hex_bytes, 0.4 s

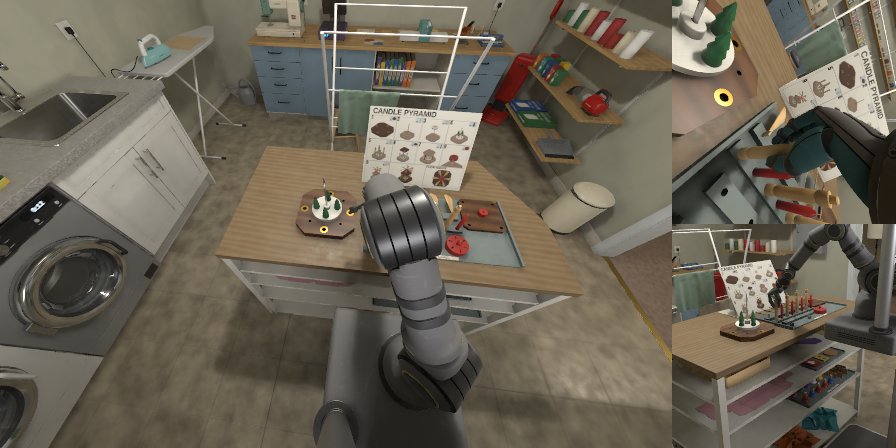R 145 610 507, 26 97 -1, 1 0 100, 14, tips 13 23 105, 21 49 106, 5 51 105. Base. Camera 709, 0 81 58, 100 0 0

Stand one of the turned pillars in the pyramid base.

7E380079A800800800FFF80A8A97CF7F77DB7E98007A57E8800800800
